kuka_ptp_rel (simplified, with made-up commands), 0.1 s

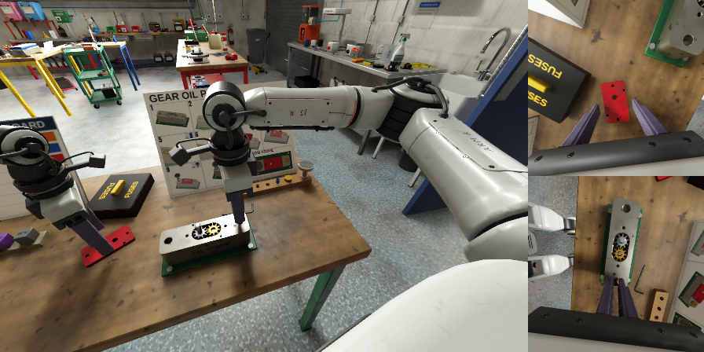R joints 95 35 -88 105 -85 93 -9, 435 -126 93, 0 0 -100, 98 -19 0, 10. L joints 109 22 -127 70 -62 70 144, 568 185 41, 0 0 -100, -96 -29 0, 76. Torso joints 336. Base. Camera 145 -40 464, 67 -36 -65, -47 -88 0

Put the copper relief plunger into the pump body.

R: PTP_REL {A1 -0.18, A2 0.10, A3 -0.10, A4 0.23, A5 -0.19, A6 -0.17, A7 0.11}
R: GRIP(0.0)
